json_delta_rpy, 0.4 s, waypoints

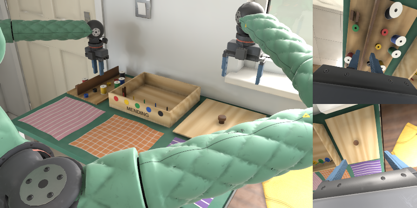R 828 -320 233, 0 0 -100, 0 -100 0, 110. L 849 380 76, 0 0 -100, -3 -100 0, 30. Base. Camera -142 -595 671, 73 47 -50, 54 -84 0

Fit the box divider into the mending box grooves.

{"right": {"position": {"x": 0.2, "y": -0.2, "z": -0.1}}, "left": {"position": {"x": 0.2, "y": 0.4, "z": -33.0}, "rotation": {"roll": 0.0, "pitch": -0.1, "yaw": 0.0}, "grip": 0.28}, "base": {"forward": 0.1, "left": -0.1, "turn_left": 0.0}}
